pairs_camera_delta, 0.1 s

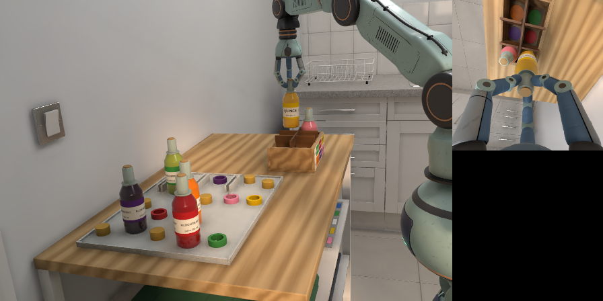R 216 -229 1514, 8 96 28, -78 -12 61, 19, tips 0 -20 146, 13 7 145, -15 9 145. Base. Camera 478, -8 -96 -28

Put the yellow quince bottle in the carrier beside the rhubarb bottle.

position x=-2 y=+6 z=+2 rotation rx=+0.2 ry=+0.1 rz=-0.4 grip=+3 thumb thumb_x=+0 thumb_y=+30 thumb_z=-19 index index_x=-34 index_y=-20 index_z=-30 middle middle_x=+33 middle_y=-23 middle_z=-30 | base forward=+0 left=+0 turn_left=+0.0
